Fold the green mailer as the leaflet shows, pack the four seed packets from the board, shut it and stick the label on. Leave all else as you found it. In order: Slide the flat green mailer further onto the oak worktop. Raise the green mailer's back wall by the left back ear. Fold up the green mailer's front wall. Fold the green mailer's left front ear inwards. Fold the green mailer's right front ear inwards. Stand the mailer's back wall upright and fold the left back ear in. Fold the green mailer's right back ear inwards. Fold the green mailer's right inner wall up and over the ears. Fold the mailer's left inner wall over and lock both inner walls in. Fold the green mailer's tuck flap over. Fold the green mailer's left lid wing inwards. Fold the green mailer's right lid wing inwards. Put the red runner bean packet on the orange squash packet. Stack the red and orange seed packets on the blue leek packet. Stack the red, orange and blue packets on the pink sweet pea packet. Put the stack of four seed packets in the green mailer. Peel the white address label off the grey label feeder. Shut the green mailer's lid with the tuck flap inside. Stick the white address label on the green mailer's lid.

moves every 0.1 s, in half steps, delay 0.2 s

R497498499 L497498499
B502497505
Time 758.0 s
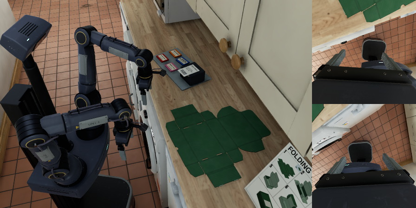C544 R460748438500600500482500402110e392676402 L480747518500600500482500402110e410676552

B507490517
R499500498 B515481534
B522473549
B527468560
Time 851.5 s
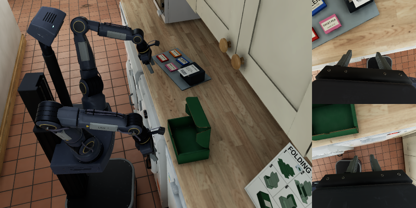C544 R488762440531595503510500401036e395686435 L486762599531595498493500400072e392686601

B493561476
B494557478
B495551480
B495543483
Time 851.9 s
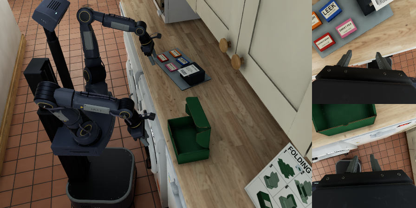C544 R479762459531595501503500400036e385686462 L489762619531595495486500401072e395686627

B496536486
B497527489
B498519493
B498510496
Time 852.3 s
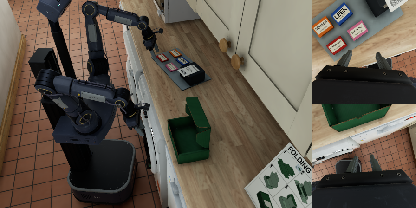C544 R474762474531595499497500400036e380686481 L492762633530595494481499402072e399686646

hold
hold
hold
hold
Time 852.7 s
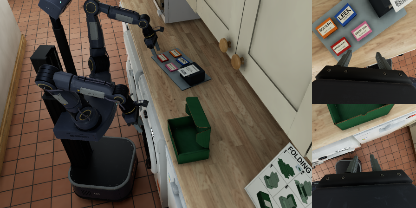C544 R472762478531595499496500400036e379686486 L493762636530595493479499402072e400686651

hold
L509508520507526510500
L519518540514554522500
L530524552518570529500e608486409
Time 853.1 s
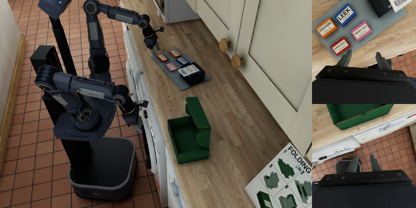C544 R472762477531595499496500400036e379686486 L493762636530595493479500402072e400686651

L533526557519576531500
L536536567518580526500
L540548567513578516500
L532546556506560506500
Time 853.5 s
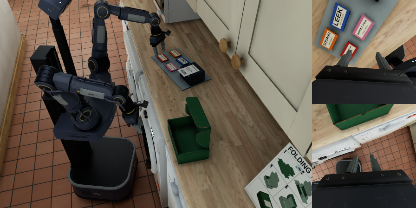C544 R472762477531595499496500400036e379686486 L498766646509600496438502421072e420684635

L513524529503530501500
L501504506
hold
hold
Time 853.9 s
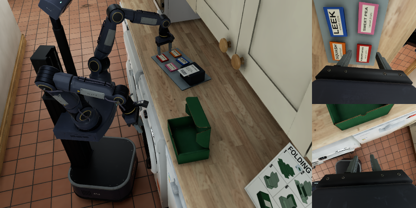C544 R473762477531595499496500400036e379687486 L504775657499600499412499453072e435689633

L489520517
L478544532
L478562532
L485564519
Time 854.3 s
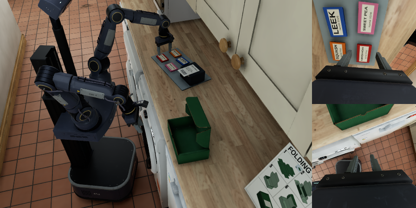C544 R472762477531595499496500400036e379686486 L504776657500600500412500453072e435689633

L493548508
L497528504
L498510501
hold
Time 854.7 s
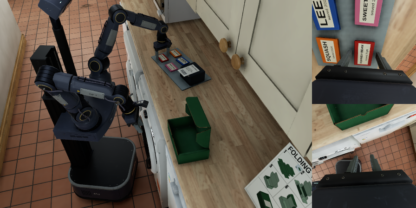C544 R473762477531595499496500400036e379686486 L501789662500600500412500453072e438691635

L497498499
L497500499500500500481
hold
hold
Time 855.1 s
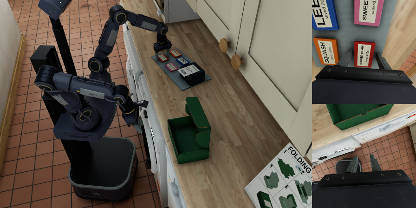C544 R472762477531595499496500400036e379686486 L501790662500600500412500453072e439691635

L498498501
hold
hold
L497498499500500500494
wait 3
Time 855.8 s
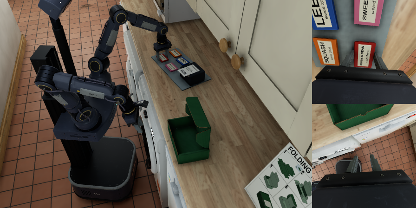C544 R472762477531595499496500400036e379686486 L501790662500600500412500453056e439691635

L504464503
L514434504
L537438510e514504493
L562466515e549524490
L579488517e569542493
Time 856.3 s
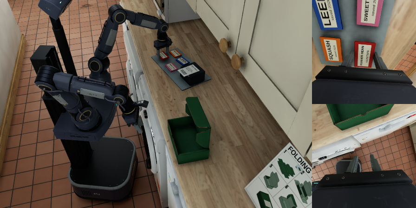C544 R472762477531595499496500400036e379686486 L502783662500600500412500453056e437690635

L581498521e572552500
L581500521e571556506
L576500519e565558508
L549502512499502498500
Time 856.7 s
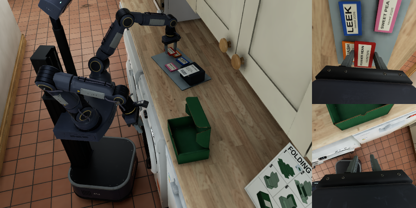C544 R473762477531595499496500400036e379687486 L517779666499600500412499453056e449698634

hold
hold
hold
hold
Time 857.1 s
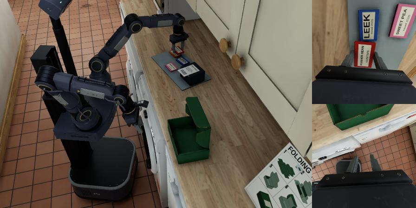C544 R473762477531595499496500400036e379686486 L528780669500600499411499454056e458706635

hold
L488510515
L477522530
L477534533
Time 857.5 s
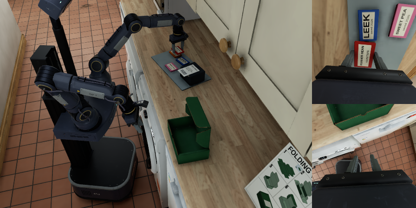C544 R473762477531595499496500400036e379686486 L528780669500600499411500454056e458706635

L484538522500500500516
L489528510
hold
L497498499
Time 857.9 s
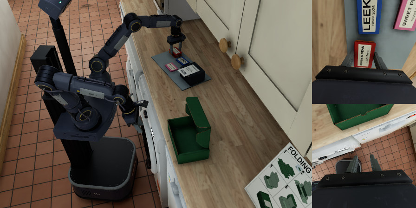C544 R472762477531595499496500400036e379686486 L524786674500600499411499453056e458706638

hold
hold
hold
L499508498
L497516499502500499481
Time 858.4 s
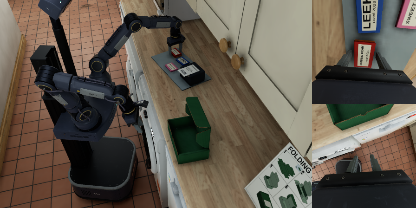C544 R473762477531595499496500400036e379686486 L523788674500600499411500454072e458706638

L498514501
hold
hold
hold
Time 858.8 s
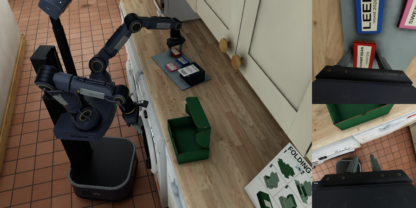C544 R473762477531595499496500400036e379686486 L523790674500600500411500454072e458707638

hold
hold
L497498499500500500494
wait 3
L503462492
L508428480500498500500
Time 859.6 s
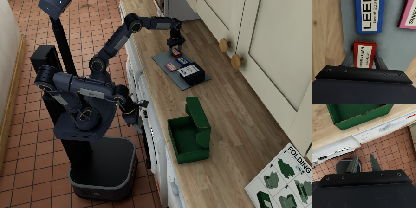C544 R473762477531595499496500400036e379686486 L523790674500600500411500454057e458707638

L521436455
L535466429500498500500
L545492413498498501500
L544498411
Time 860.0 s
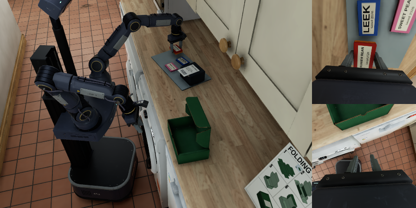C544 R472762477531595499496500400036e379686486 L526780670500600500412500453057e457705636

L541502411500498500500e526520455
L539500416499496498500e526522455
L525500448e517516473
Le508506494
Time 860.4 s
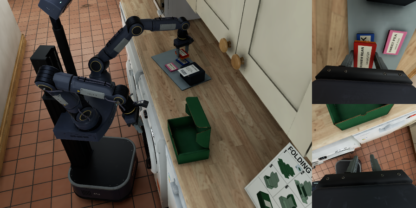C544 R473762477531595499496500400036e379686486 L535779652500600500413500452057e462708628

L498500501
hold
hold
L488510515500496500500
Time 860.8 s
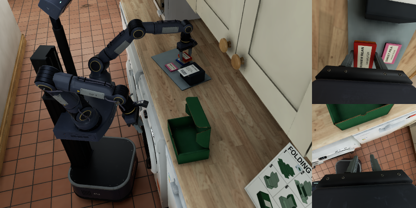C544 R473762477531595499496500400036e379686486 L539780645500600499413500450057e464710625

L476522528500492500500
L476534528500490500500
L485538519502492499515
L494526510
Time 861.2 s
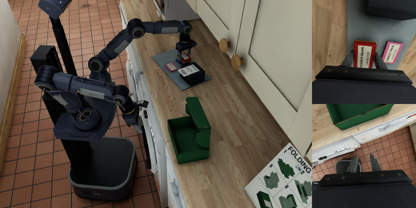C544 R473762477531595499496500400036e379686486 L537782648500600499415500448057e463709626

L497508504500498500500
hold
hold
L497498499
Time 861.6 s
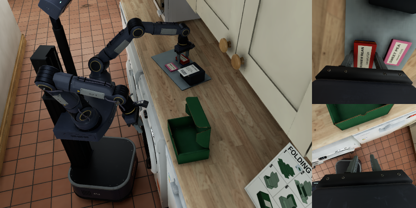C544 R473762477531595499496500400036e379686486 L535788650500600500417500445059e463709626

L497500499
L497508499
L498516501
L498512501
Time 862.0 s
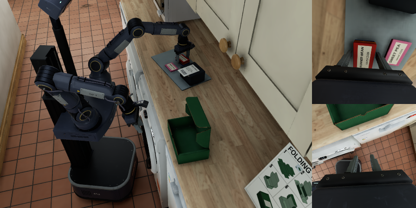C544 R472762477531595499496500400036e379686486 L535788650500600500417500445072e463709626

hold
hold
L497498499500500500481
hold
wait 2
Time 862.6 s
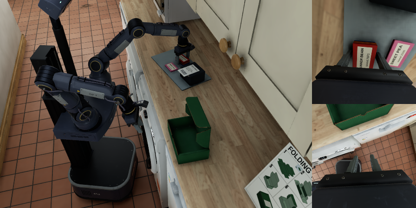C544 R472762477531595499496500400036e379686486 L535790650500600500417500445072e463709626

hold
hold
hold
L498500501500500500493
L498500501500500500504
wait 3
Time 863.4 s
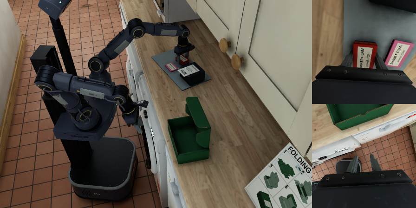C544 R472762477531595499496500400036e379686486 L535790650500600500417500445057e463709626

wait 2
L492458489500502500500
L480424475500506500500
L461432448502508499500
L443470422500510500500
L435496408500510500500
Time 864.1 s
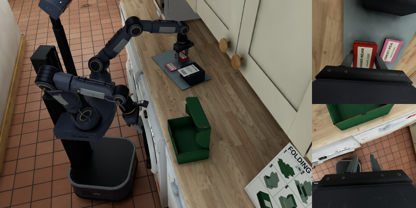C544 R473762477531595499496500400036e379686486 L532781647500600500415500447057e460706626

L436500414500510500500
L459500449
L483500482
L497500499e503504492
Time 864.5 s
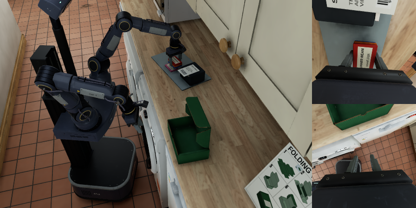C544 R472762477531595499496500400036e379686486 L520780629501600500412501453057e448695620

L501498502498502501500
hold
L498498501500500500500
hold
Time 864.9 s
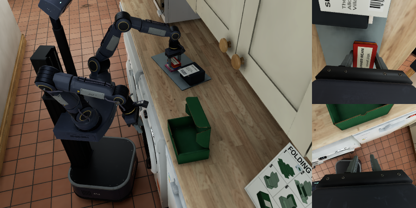C544 R473762477531595499496500400036e379687486 L520780628500600500411500454057e446694618

hold
L486510516
L475522534
L476534535
L482538525500500500515
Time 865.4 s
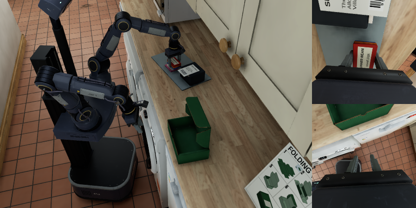C544 R473762477531595499496500400036e379687486 L519780629500600500412500453057e446694619

L490526512
hold
L498500501
hold
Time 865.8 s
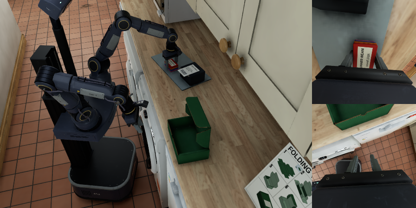C544 R473762477531595499496500400036e379687486 L515787635500600500412500453057e446694622

hold
L498500501497500499500
L497502499486500491500
L498506501475500486500
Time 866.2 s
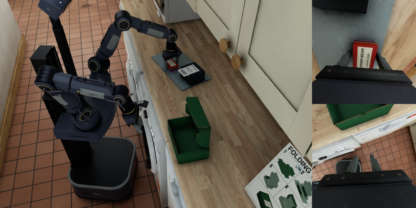C544 R472762477531595499496500400036e379687486 L515788635500600500412500453072e446694622

L498506501467500484500
L498506501467500484500
L498502501480500488500
hold
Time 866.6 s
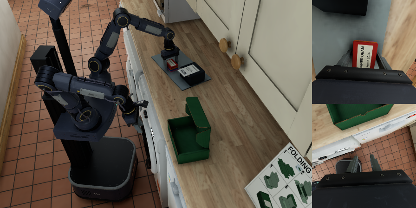C544 R472762477531595499496500400036e379687486 L515789635509598481412499453072e444693629

hold
L498500501500500500481
hold
hold
